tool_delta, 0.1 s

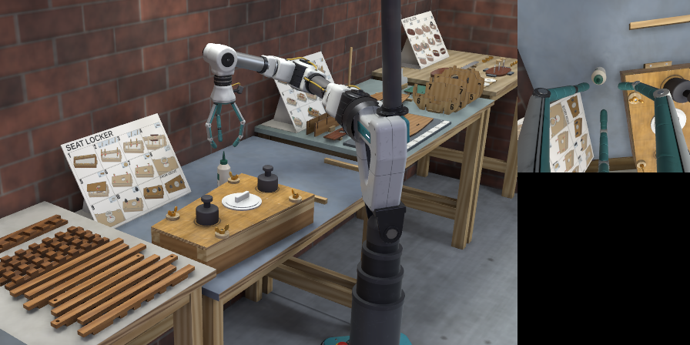R -112 771 2178, 0 100 -1, 30 -1 -96, 65, tips 0 -39 199, 34 19 200, -33 19 199. Base. Camera 971, 0 37 93, 100 -1 0

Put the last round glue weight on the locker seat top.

R509479516501500503501i500500500m500500500 B500500500
